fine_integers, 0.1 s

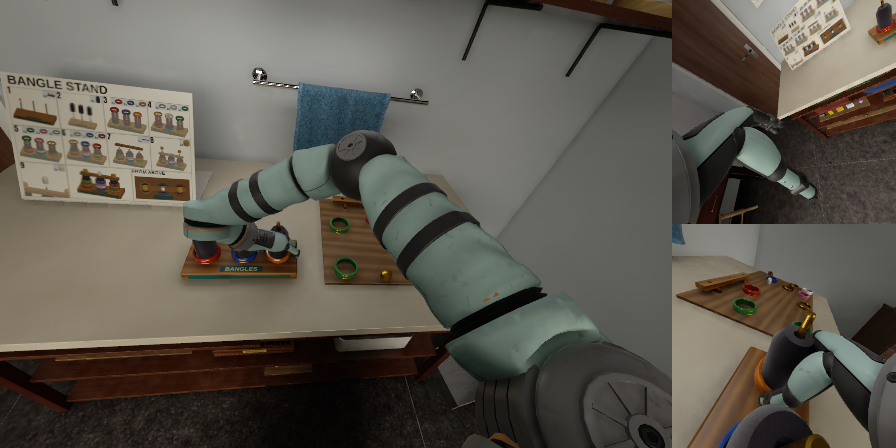R 572 -244 42, 30 -28 -91, -64 -77 3, 53, tips 13 6 105, 18 72 105, 3 72 105. L 337 401 305, 0 0 -100, -100 0 0, 81, tips 13 10 103, 18 -89 104, 3 -90 105. Base. Head -37 31. Camera 189 -52 521, 55 -51 -66, -58 -80 14
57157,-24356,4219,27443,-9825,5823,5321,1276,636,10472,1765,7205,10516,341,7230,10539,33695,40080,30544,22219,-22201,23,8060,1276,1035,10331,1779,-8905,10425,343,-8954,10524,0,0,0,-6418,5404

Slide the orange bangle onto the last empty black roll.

57163,-24360,4236,27444,-9825,5823,5505,1276,436,10472,1765,7305,10516,341,7330,10539,33702,40085,30542,22225,-22208,21,8060,1276,1035,10331,1779,-8905,10425,343,-8954,10525,-11,4,1,-6403,5410
